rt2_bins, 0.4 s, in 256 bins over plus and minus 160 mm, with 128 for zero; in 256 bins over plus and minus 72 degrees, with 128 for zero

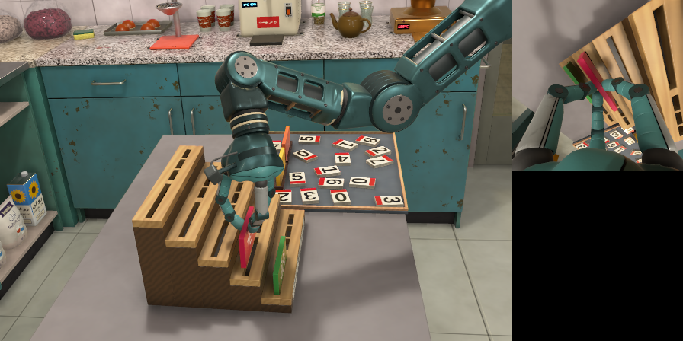R 497 333 134, 7 7 -99, 66 -75 -1, 7, tips 0 -10 150, 14 8 151, -8 5 149. Base. Camera 179 1066 644, 34 -82 -46, -93 -35 -6

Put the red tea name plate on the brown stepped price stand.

0 127 128 125 128 128 128 255 128 128 128 128 128 128 128 128 128 128 128 128
